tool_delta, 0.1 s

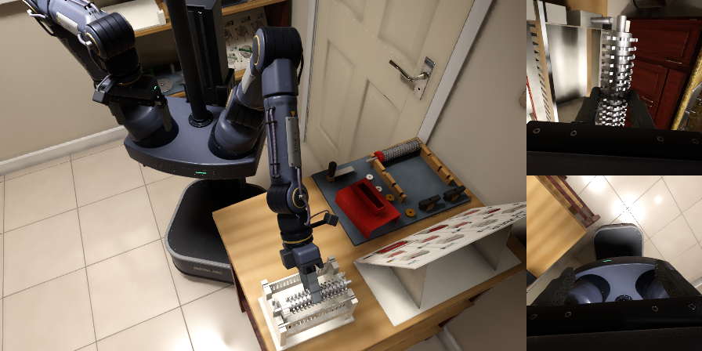R -300 602 642, 0 100 0, -98 0 21, 110. L 86 805 301, 24 72 -65, 26 -69 -67, 37. Base. Camera 969, -2 79 62, 100 3 0

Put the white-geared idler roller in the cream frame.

R500500500500500500500 L500499500500500500464 B500500500
